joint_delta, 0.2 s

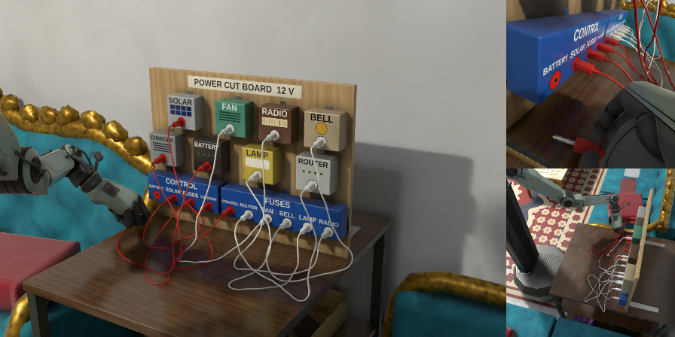R joints -30 36 46 -44 -84 127, 720 180 13, 38 0 -93, 8 -100 4, 0, tips 22 42 128, 24 70 130, 8 53 78, -13 50 70. Torso joints 645. Base. Camera -471 -949 694, 81 50 -31, 52 -85 -1

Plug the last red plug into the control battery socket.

R496469605501441461499t502510495i502490495m500501498r500500499 B500500500
